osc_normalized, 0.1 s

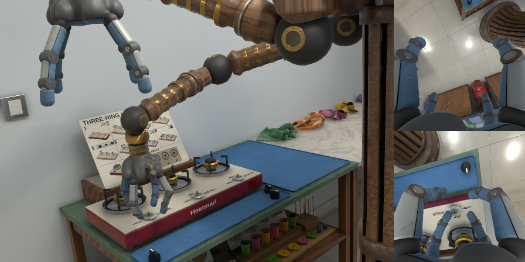R 580 281 138, 0 0 -100, 98 19 0, 76, tips 0 -53 179, 43 0 179, 0 42 179, -42 0 179. L 359 626 580, 0 0 -100, 0 -100 0, 195, tips 0 110 179, 110 0 179, 0 -110 179, -110 0 179. Base. Camera -171 1145 661, 51 -82 -25, -86 -51 -10

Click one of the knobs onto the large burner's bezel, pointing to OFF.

[-0.021, 0.024, -0.017, -0.002, 0.001, 0.024, 0.43, 0.000, 0.026, 0.000, 0.000, 0.000, 0.000, 0.000, 0.000, 0.000, 0.000, 0.000, 0.000, 0.000, 0.000, 0.000, 0.000, 0.000, 0.000, -1.00, 0.000, 0.000, 0.000, 0.000, 0.000, 0.000, 0.000, 0.000, 0.000, 0.000, 0.000, 0.000, 0.000, 0.000, 0.000]
